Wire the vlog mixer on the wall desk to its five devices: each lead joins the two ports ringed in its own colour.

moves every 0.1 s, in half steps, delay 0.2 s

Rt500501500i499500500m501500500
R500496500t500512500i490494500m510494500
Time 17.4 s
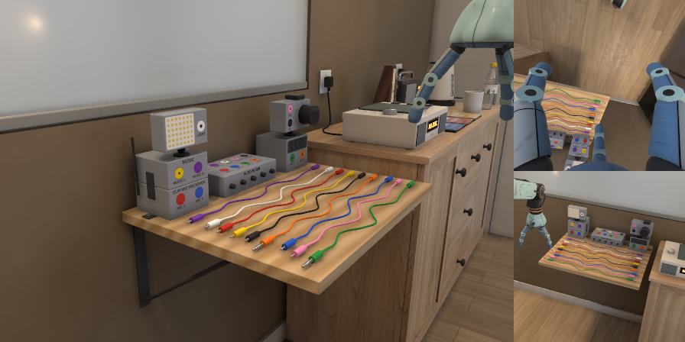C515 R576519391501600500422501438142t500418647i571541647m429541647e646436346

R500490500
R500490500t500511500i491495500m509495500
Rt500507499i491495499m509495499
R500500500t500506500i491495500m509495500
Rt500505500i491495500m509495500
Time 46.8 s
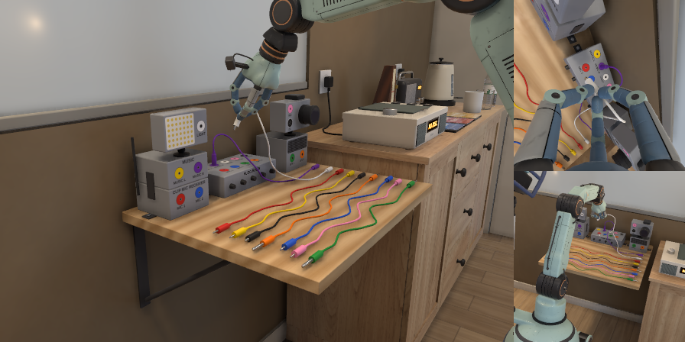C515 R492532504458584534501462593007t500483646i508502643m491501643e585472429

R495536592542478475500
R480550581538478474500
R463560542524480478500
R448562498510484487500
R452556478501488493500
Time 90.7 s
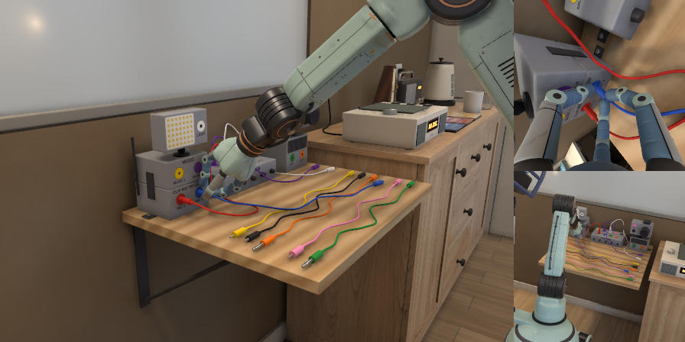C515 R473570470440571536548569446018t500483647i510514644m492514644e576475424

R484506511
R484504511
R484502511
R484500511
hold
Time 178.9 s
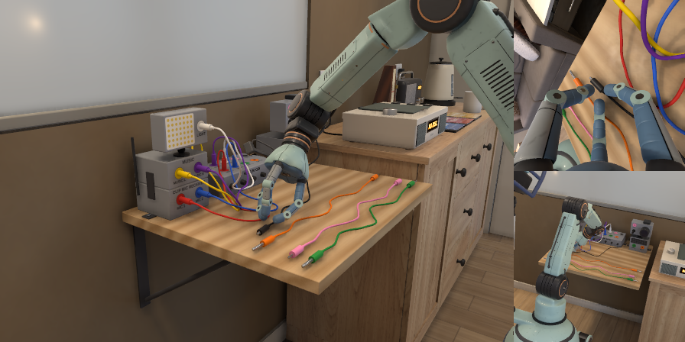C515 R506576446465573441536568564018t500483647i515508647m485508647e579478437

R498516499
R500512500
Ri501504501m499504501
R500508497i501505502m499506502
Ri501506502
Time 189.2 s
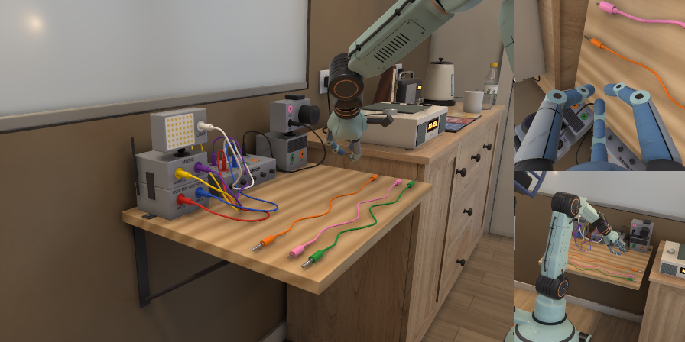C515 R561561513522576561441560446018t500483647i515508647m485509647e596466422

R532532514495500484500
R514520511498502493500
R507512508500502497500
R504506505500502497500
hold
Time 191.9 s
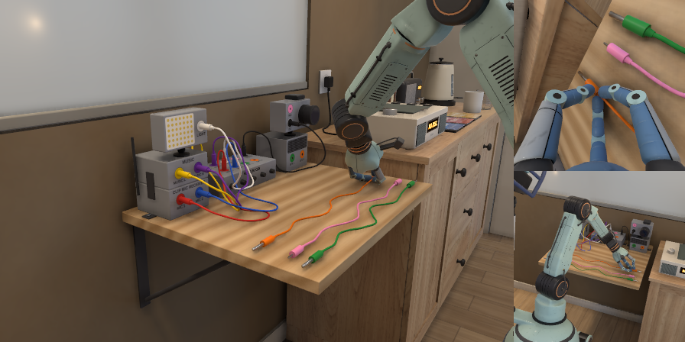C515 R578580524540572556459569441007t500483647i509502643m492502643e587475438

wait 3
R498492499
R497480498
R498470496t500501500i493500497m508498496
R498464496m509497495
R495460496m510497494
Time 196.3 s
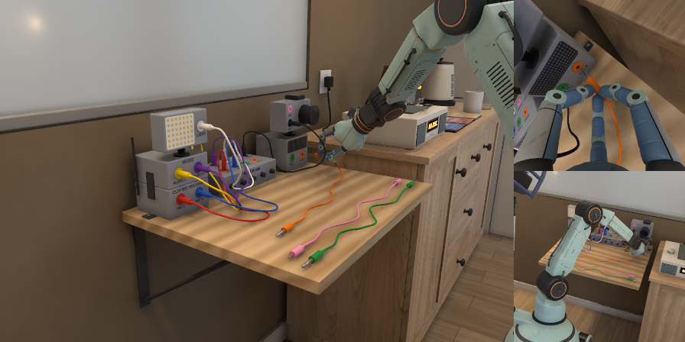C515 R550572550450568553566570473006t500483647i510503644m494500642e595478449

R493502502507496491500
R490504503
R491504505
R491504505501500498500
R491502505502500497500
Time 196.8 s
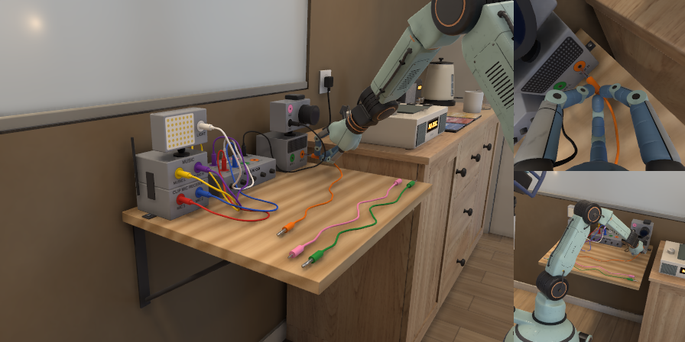C515 R548572551456570557576563481006t500483647i510503644m494500642e593478448

R489498507504500498500
R488498509504500498500
R488500509502500497500
R487500507504500495500
R485498509505500496500
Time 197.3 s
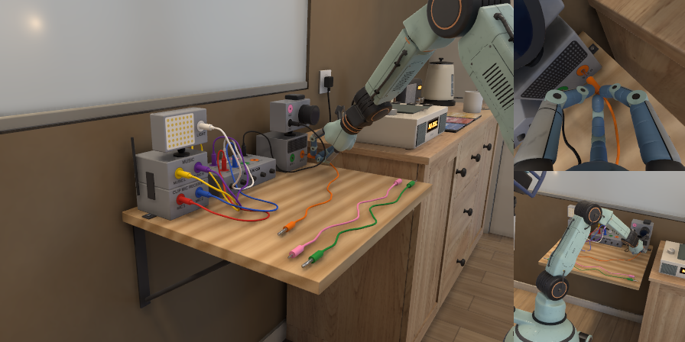C515 R545573553457569558577562483006t500483647i510503644m494500642e592479449

hold
hold
hold
hold
R494500505
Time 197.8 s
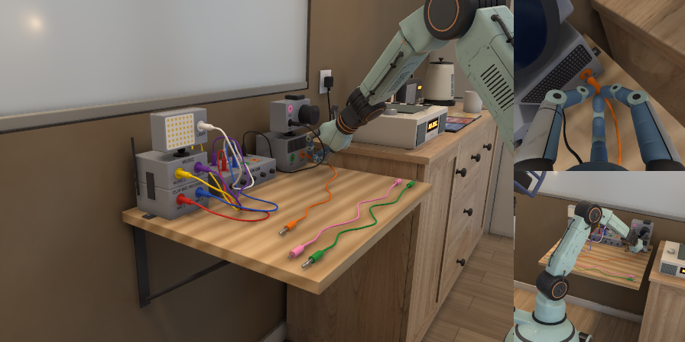C515 R543572554459569560578560484006t500483647i510504644m494502642e591480450

R489498507
R485498509
R484500511
R485500513m508495495
R483500515i492494496
R481502515i492494496m509494495
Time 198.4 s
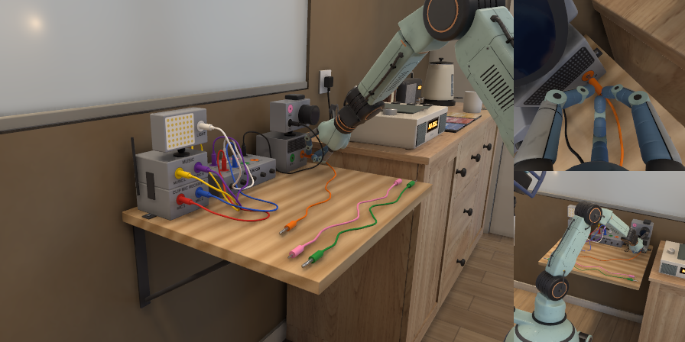C515 R542572555459569560578560484009t500483647i510507645m494505643e591480450

R479504514i495495497
R481506515
R482504514
hold
hold
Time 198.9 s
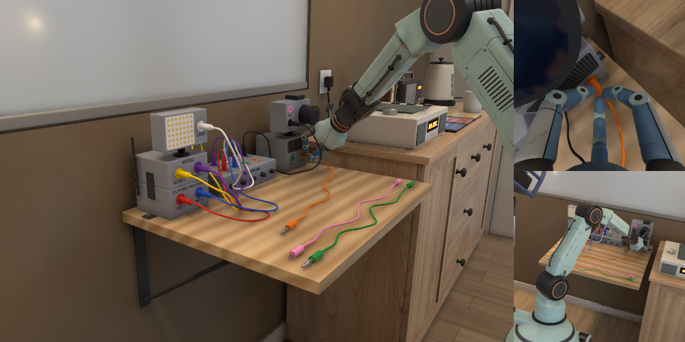C515 R540572557460569560578560484009t500483647i509508644m492505644e590481451

R488504509i496497499m507496496
hold
Ri506500503m492503503
R495504504i507499504m491503504
R501500498500500500500i508499504m490503504
R514494485498502499500i507498503m494502502
R527484468497504500500i502499501m499500500
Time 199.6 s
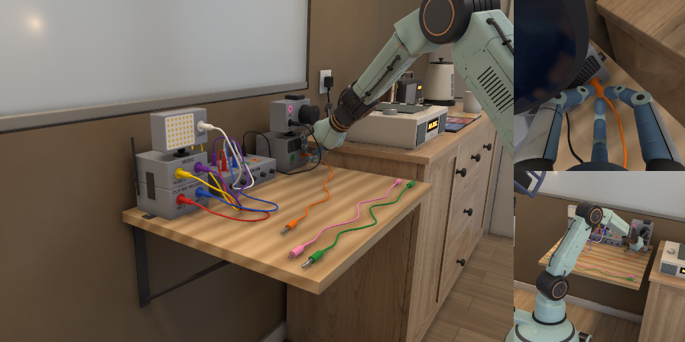C515 R539572557460569560578560484017t500483647i514509646m486508646e589482451

R541476451494516508500i499500500m502499500
R545474441489532517500i497500499m503499499
R541478441485548526500
R530484445482558537500i498500499
R520488447480564543500
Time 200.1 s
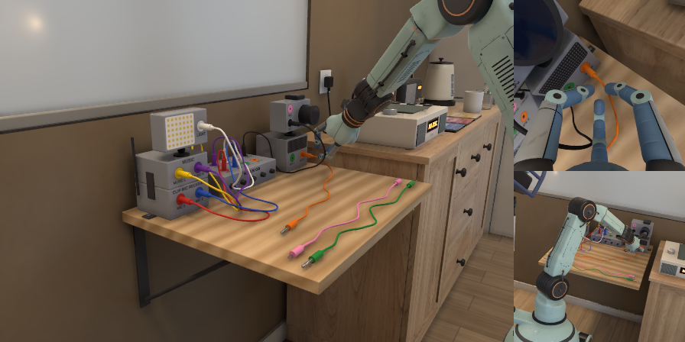C515 R547567547463569562572564471019t500483647i517508648m484509647e593474442

R515490448481564541500
R513490447481564541500
R510490447481562544500
R506492446481564544500
R503492447481564544500
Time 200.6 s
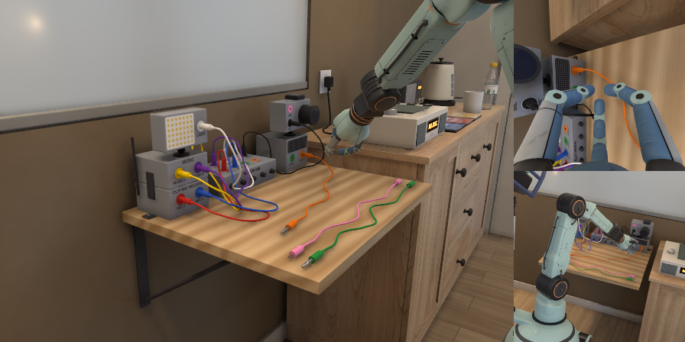C515 R554562532477569569508572431018t500483647i515508647m485509646e597467428

R500492447481562544500
R498490448480562543500
R496492446479562544500
R493492447477562543500
R489492449475562542500
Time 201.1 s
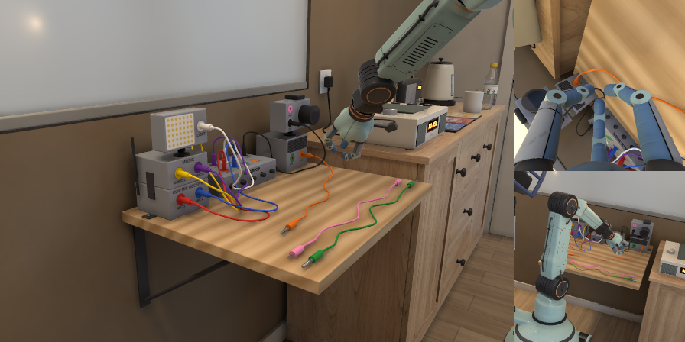C515 R555559518487573567445551434018t500483647i515508647m486509646e601463418

R486494449474562540500
R486496449474562540500
R485498451472564536500
R481500453470564535500
R480502454469564534500
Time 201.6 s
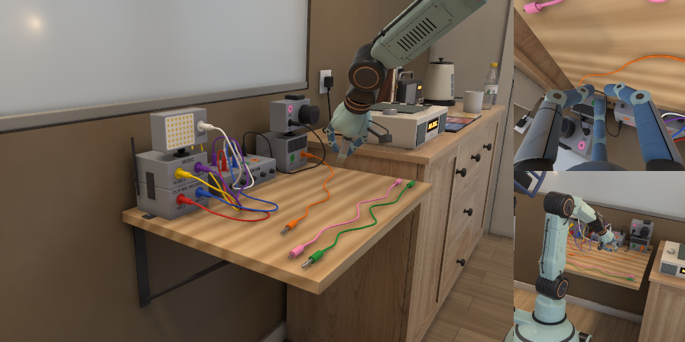C515 R552558503493583556403509475018t500483647i515508647m486509646e605462413

R480502454467564530500
R479502456464562527500
R477504457462564526500
R476506459462566523500
R475508460460566519500
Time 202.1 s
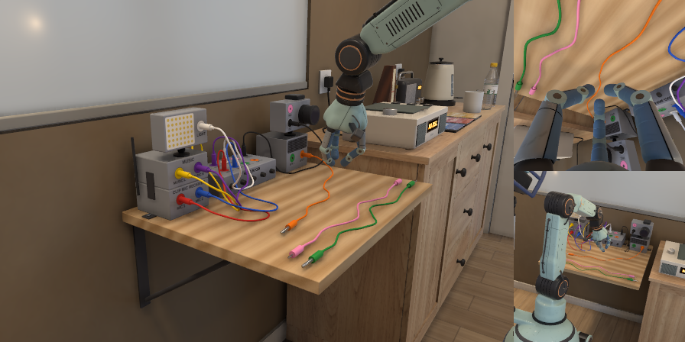C515 R547558488493595529413480544018t500483647i515508647m486509646e605462413

R475508460458564515500
R475510463455564513500
R475510463453564512500
R475512463451560508500
R474514465449558504500
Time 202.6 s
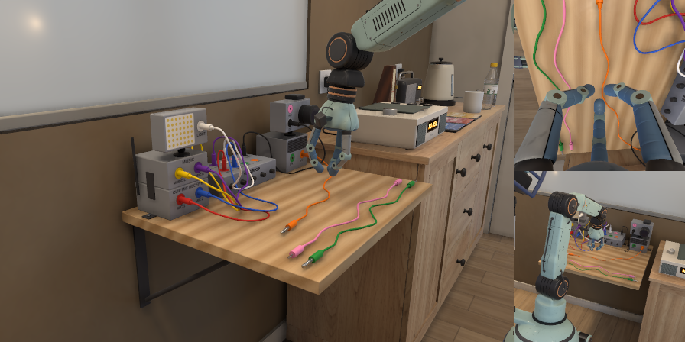C515 R539561476486599496460498592018t500483647i515508647m486509646e600464418

R473516466446558501500
R474516468447556500500
R475516470447552497500
R474520472451544495500
R471526475456532494500
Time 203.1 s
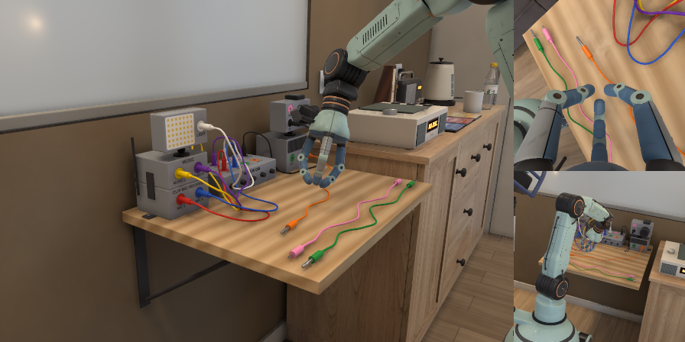C515 R533564466474590464508539592018t500483647i515508647m486509646e594468427

R473528476462522493500
R478524483475512496500
R485518486487504497500
R492512491493502499500
R495508496497500500500
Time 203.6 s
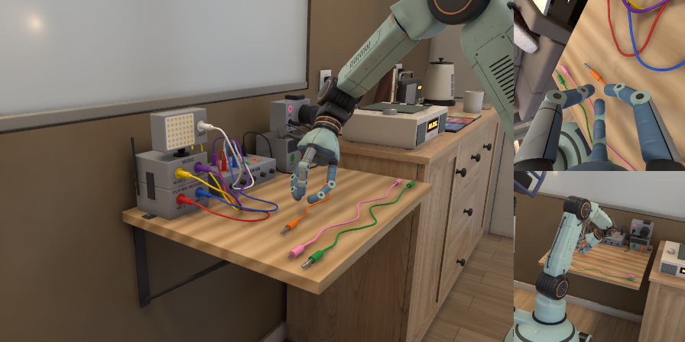C515 R525570459466573441535568565018t500483647i515508647m486509646e587474437

hold
hold
hold
R495508491
R489516481502502501500
R487520475503504502500
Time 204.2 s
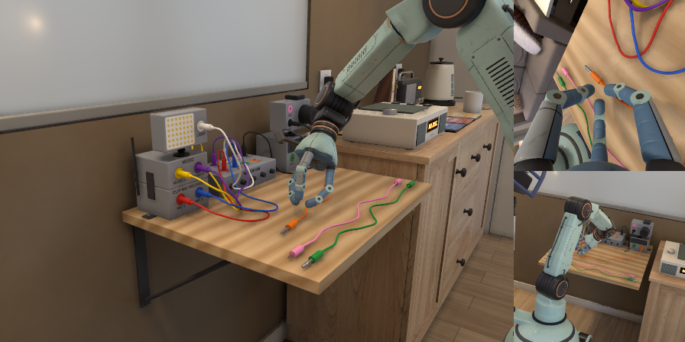C515 R524571458466572439535569563018t500483647i515508647m486509646e586476439

R486524472503504502500
R487526480500502500500
R491526488497500498500
R495522494497500498500
R498516499497500498500
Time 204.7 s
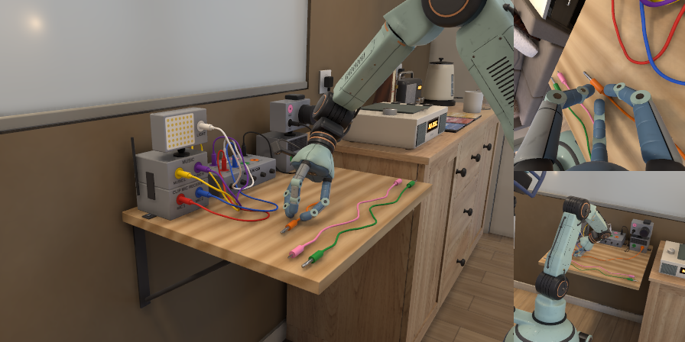C515 R520577452464573441536569563018t500483647i515508647m486509646e584476438

R500512500m499502501
Ri501504502m498504502
Ri501506502m498506502
Rm498507503
Ri491499499m509499499
Ri486496493m513496493
Ri487497493
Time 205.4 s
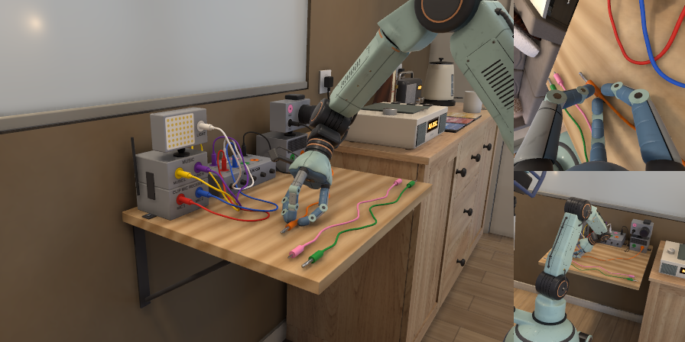C515 R520580451466572440537570562014t500483647i514504645m486504645e582478439

Rt500499500i493500496m507500496
hold
Ri495501498
Rm507500497
hold
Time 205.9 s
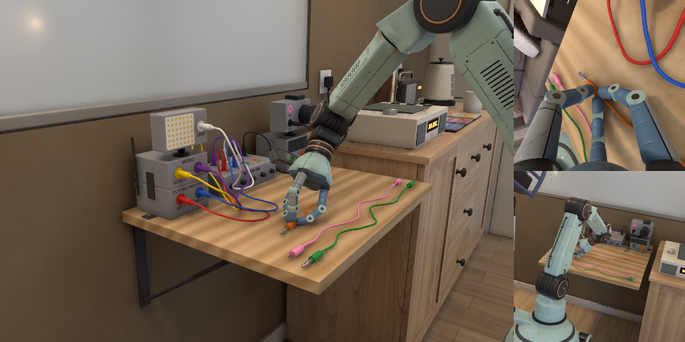C515 R520581451466572439537570562007t500483647i509501643m491502643e582478440

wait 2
R500492500
R502480501
R502470504i493500497m508499496
R502464507i491498495m509498495
R504460505i490498495m510497495
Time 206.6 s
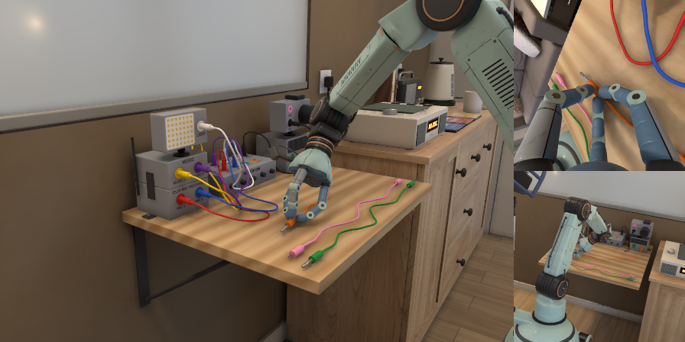C515 R520578451466572440537570562008t500482647i509502643m491502643e583477439

R502464504i489497494m511497494
R500476503
hold
R500500500
hold
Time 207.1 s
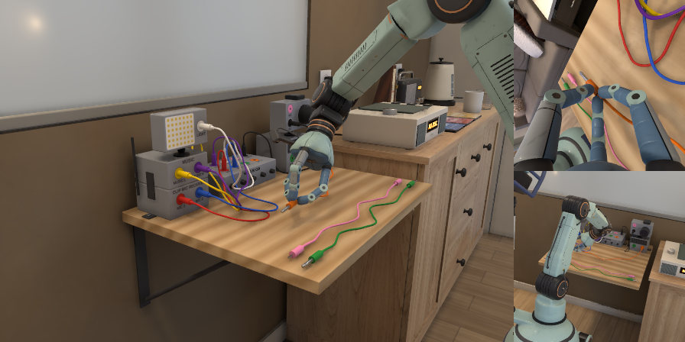C515 R521570452466572440537569562008t500482647i509501643m492502643e586474436

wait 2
R501476506508498506500
R501454516518496509500
R495452529530492510500
R490460543539488512500
R486466550546484513500
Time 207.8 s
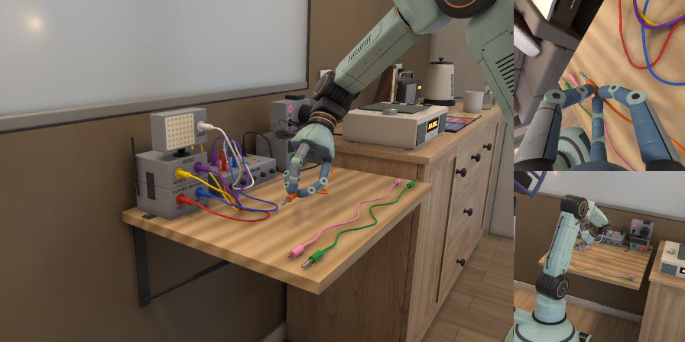C515 R521565454464574444533567567008t500482647i509501643m492501643e589472433

R483470555550480514500
R480472558551478512500
R482472562551480509500
R484472563551480506500
R481474564551478506500
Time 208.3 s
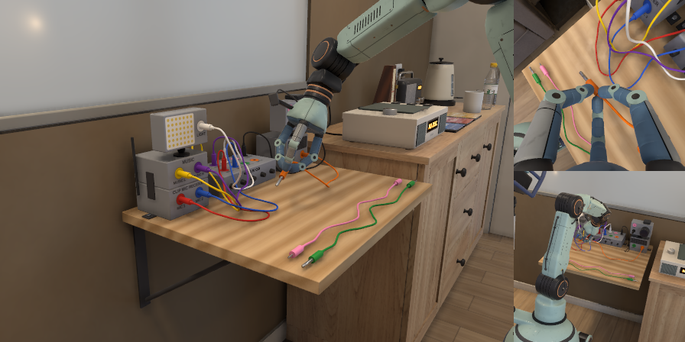C515 R517556469461588473514535593008t500482647i509501643m492501643e593468426

R480474568552476505500
R481474571552476502500
R479478573552476502500
R478480574551476499500
R478480577551476496500
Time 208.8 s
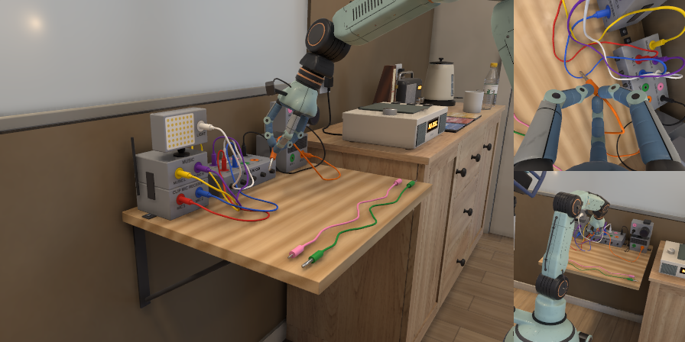C515 R511549489458591507491488599008t500482647i509501643m492501643e594467424

R478482577549476495500
R479486580551476494500
R478488581549476492500
R479494580545478491500
R481500574539482492500
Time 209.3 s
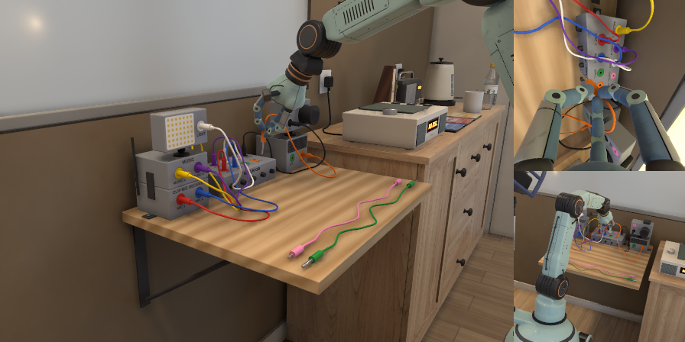C515 R505543511456581538468446578008t500482647i509501643m492501643e591469427

R483520555526488492500
R486536537512494494500
R490534523504498495500
R497524510
R499516504
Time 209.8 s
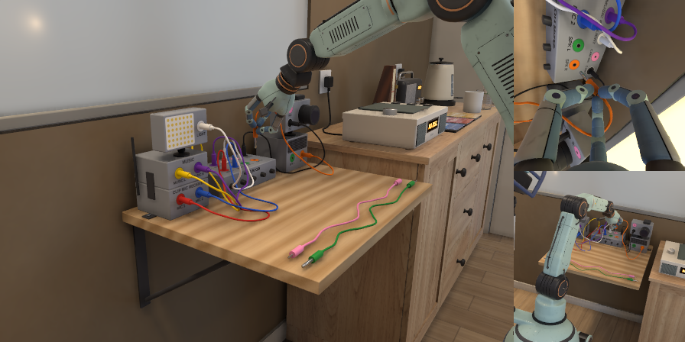C515 R500546528454571553453430554008t500482647i509501643m492501643e585474435

R499508502
R500504500
hold
hold
hold
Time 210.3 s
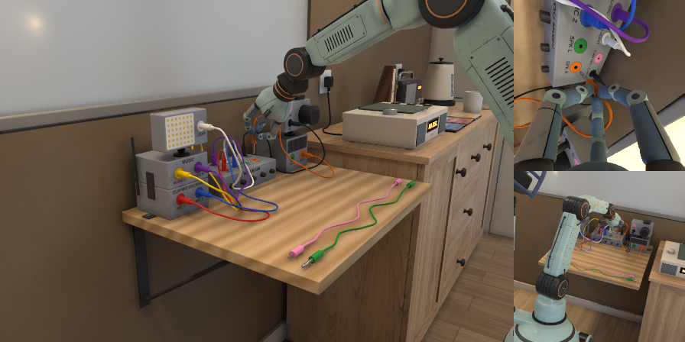C515 R499549530455572553452430553008t500482647i509501643m492501643e583476437

hold
R501508498
R502514497498498499500
R501514498
R500512503
R499512504
R499510504500502500500
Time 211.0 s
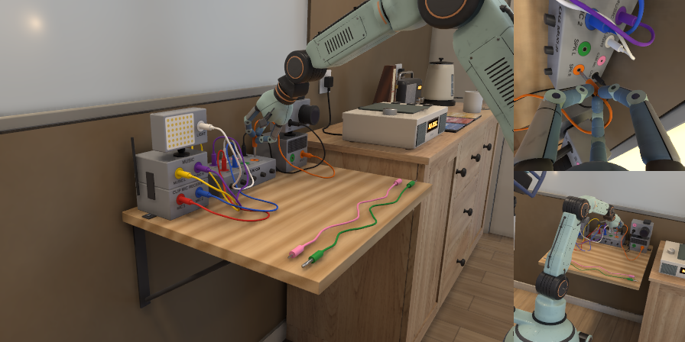C515 R499552529455572552451431553008t500482647i509501643m492501643e583476437

R502510501
R501512498
R501514498
R500516500
R500516500
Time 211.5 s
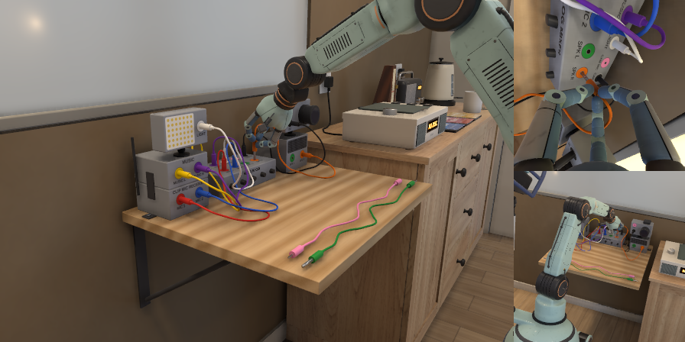C515 R499555530455572553452431554008t500482647i509501643m492501643e582477438

R501516498500498500500
hold
R500508500
hold
hold
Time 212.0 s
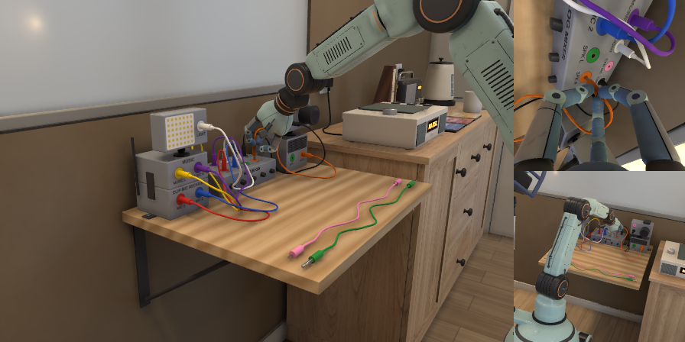C515 R499558530454572553452430553008t500482647i509502643m492502643e581478439

R501508498
R501514498
R501516498
R501520498t500501500
R501522498
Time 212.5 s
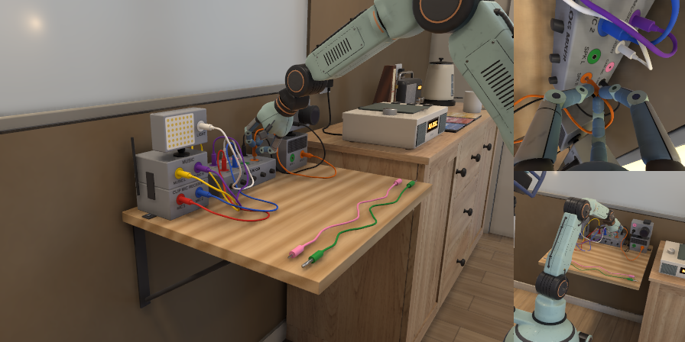C515 R499559530454572553452430553008t500482647i509503643m492503643e581478439

R501524498i490495494
R501524498i490493494m511494493
R500524500
R500524500m511493493
R501522498
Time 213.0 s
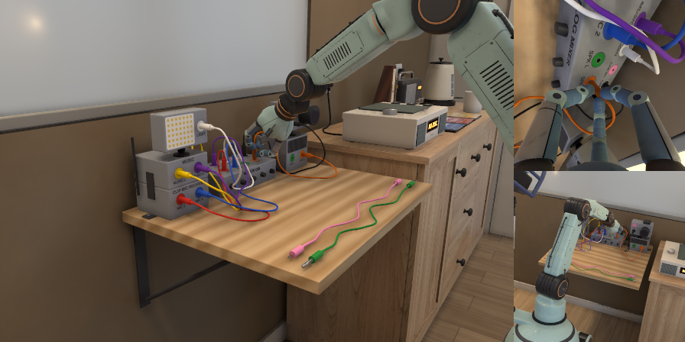C515 R500561529454571553452430553009t500483647i509505643m491505643e581478439

R501520498
R500520500498500496500
hold
hold
R500510500498500499500i507503504m494503504
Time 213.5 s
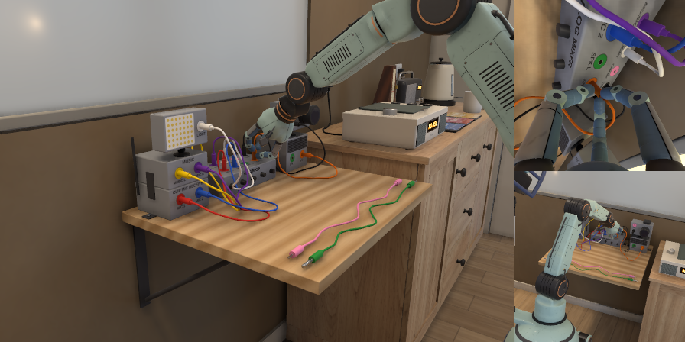C515 R500562529454571553452430552009t500483647i509506643m491506643e580479439

R501500498500500500500i508504504m492504504
R505484486i509504504m491504504
R509468472500496500500
R525468448502492494500i501500500m499500500
R543478432504486485500i499499500m502499500
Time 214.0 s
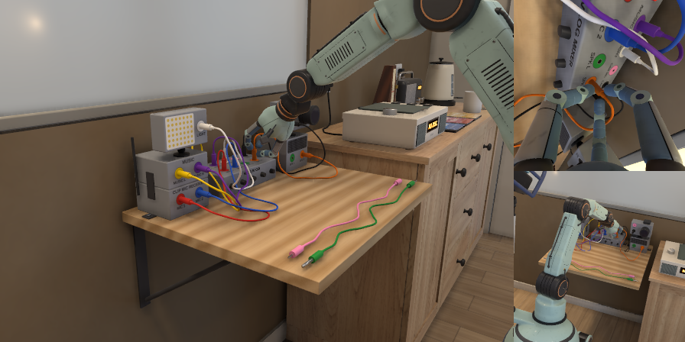C515 R500560527454571553452430552019t500483647i516509647m484509647e582477438

R563490435511472466500i498499499m502499499
R584496446518460448500
R592502460519456439500
R596504468521456437500
R598506475519456436500
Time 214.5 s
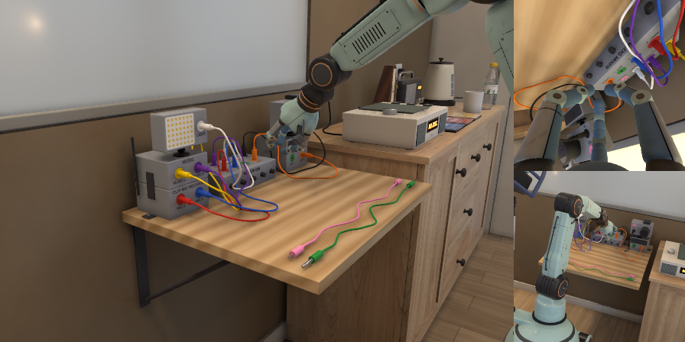C515 R515556513461577551427440534018t500483647i515509647m485508647e592468426

R600508479516456434500
R597512482513458434500
R595514485511458433500
R597516489508458431500
R596518491505460431500
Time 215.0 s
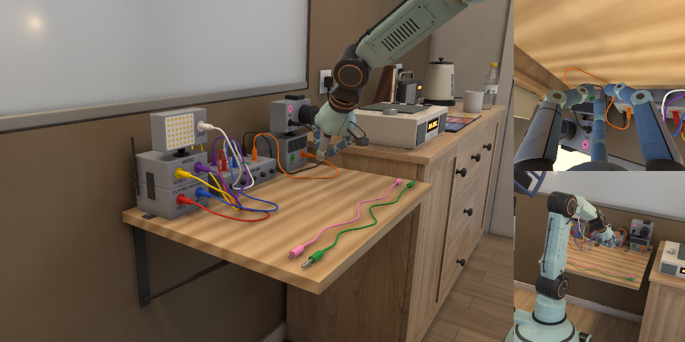C515 R545558505490584554401498485018t500483647i515508646m485508646e601463417

R596522493501462430500
R591522497498464430500
R584522499496466434500
R577524502494472440500
R564528509493482454500
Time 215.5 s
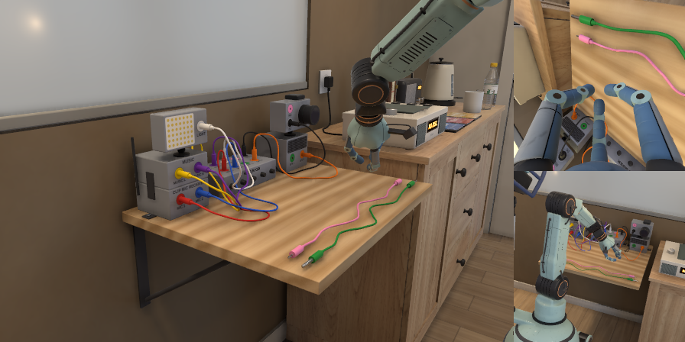C515 R571563503522578558431554452018t500483647i515508646m485508646e603462415

R552528515493492467500
R533524516495500481500
R517516513496504492500
R507510508
R502506504
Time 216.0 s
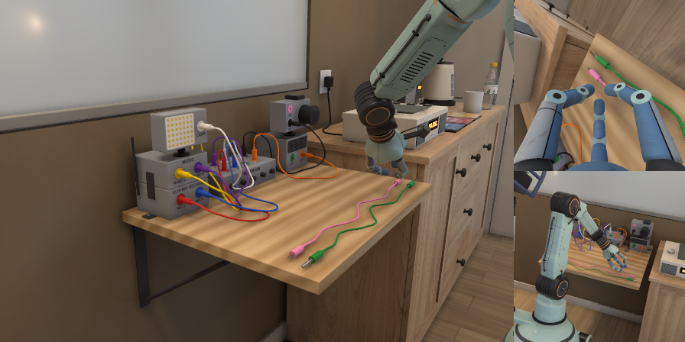C515 R585569506539572557457569442018t500483647i515508646m485508646e599465421

R500502503
hold
hold
R505508509
R511516521503500500500
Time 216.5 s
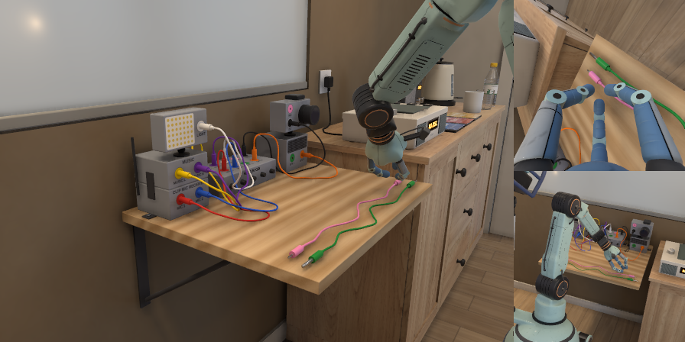C515 R586571507541572556457569442018t500483647i515508646m485508646e597465422

R516522528
R518524526502500501500
R514526521
R509526515498502499500
R505522506497502498500
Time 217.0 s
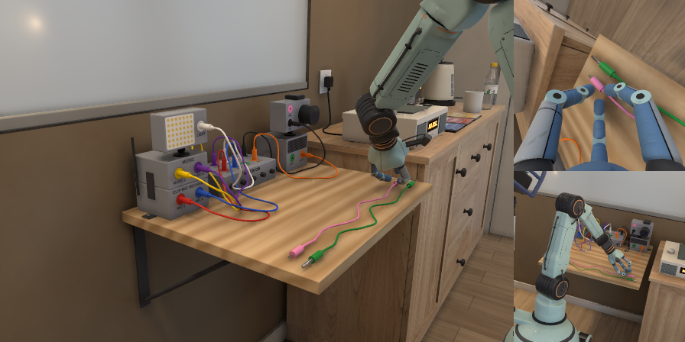C515 R590576513541572557457570443018t500483647i515508646m485508646e595467427

R502516501497500498500
R500510500
R502508501
Ri500505502m500505502
Rm500506502
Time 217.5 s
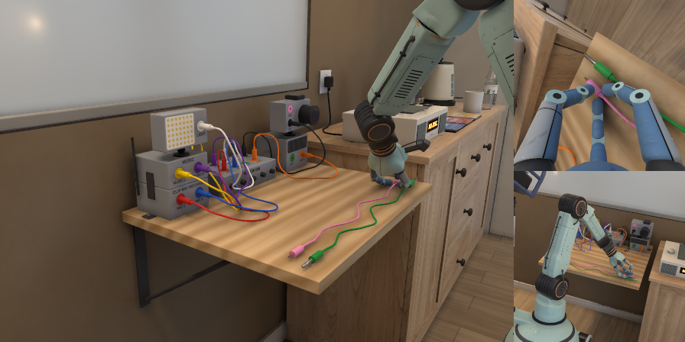C515 R590580514542572555457569442016t500483647i514505645m485505645e593469431

Ri492498499m508499499
Ri487496493m513496493
hold
Ri493499496m507499496
Ri493500497m507500497
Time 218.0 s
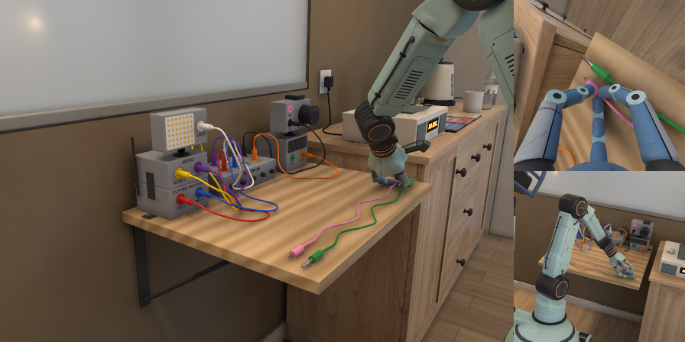C515 R591580514542572555457569442008t500483647i509502644m491502643e593470431

hold
Ri492499496m508500496
Rt500500499i491499496
hold
hold
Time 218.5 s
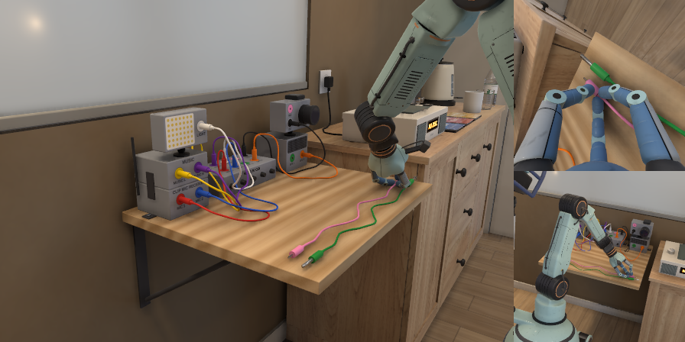C515 R591580514542572555457569442007t500483647i509502643m491502643e592470431

Rt500500501
Rt500501501
hold
R500500500t500502500
R498492499m509499495
R497482498t500502499m510498494
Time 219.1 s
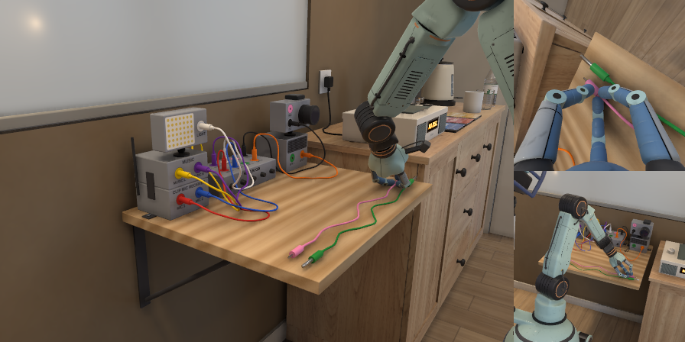C515 R591580514542572555457569442007t500483647i508502643m491502643e592470431

R497470498t500499500
R497464498t500498499
R496460495t500497499
R496462495
R497478498t500500501
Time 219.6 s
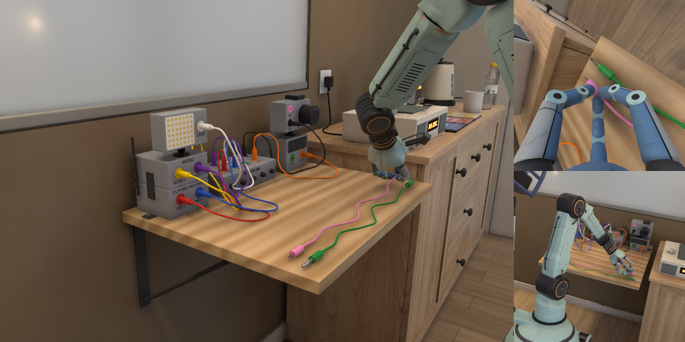C515 R590575514542572555457569442007t500483647i508502643m491502643e595468427

Rt500501501
hold
hold
R496476499505494504500
R491452498511484509500
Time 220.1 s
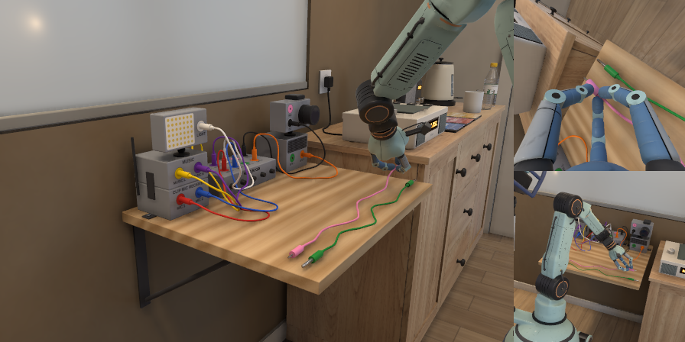C515 R589569513542572555457569442008t500482647i509502643m491502642e597466424

R480446503514472511500
R467454513516460512500
R457456520514450511500
R453454522514446508500
R448454525512444507500
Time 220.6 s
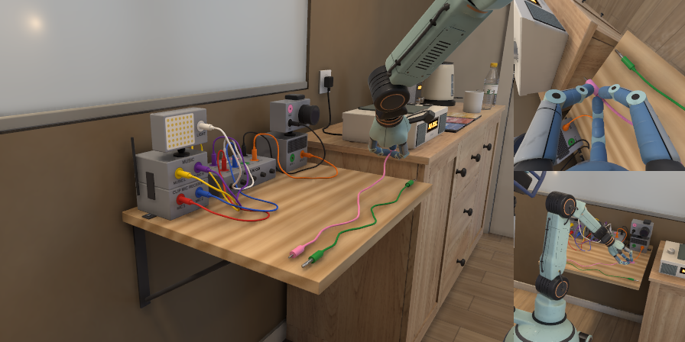C515 R584559514524569569464572441008t500482647i508502643m491502642e604462414

R442456529511442506500
R441456530507442501500
R440454532505442496500
R439454534504442495500
R437456532500442490500
